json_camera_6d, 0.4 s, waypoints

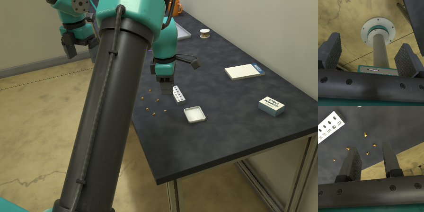R 29 -63 911, 10 80 59, -13 60 -79, 38. L -253 -169 916, 10 80 59, 89 19 -42, 94. Camera 605, -10 -80 -59
{"right": {"position": [0.029, -0.063, 0.911], "rotation": [0.986, -0.002, -0.165, -0.131, 0.598, -0.791], "gripper": 0.038}, "left": {"position": [-0.253, -0.169, 0.916], "rotation": [0.448, -0.564, 0.694, 0.888, 0.192, -0.417], "gripper": 0.094}}

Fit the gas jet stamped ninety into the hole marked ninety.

{"right": {"position": [0.004, -0.008, 0.966], "rotation": [0.932, -0.279, 0.230, 0.349, 0.527, -0.775], "gripper": 0.038}, "left": {"position": [-0.252, -0.169, 0.916], "rotation": [0.448, -0.564, 0.694, 0.888, 0.191, -0.418], "gripper": 0.094}}
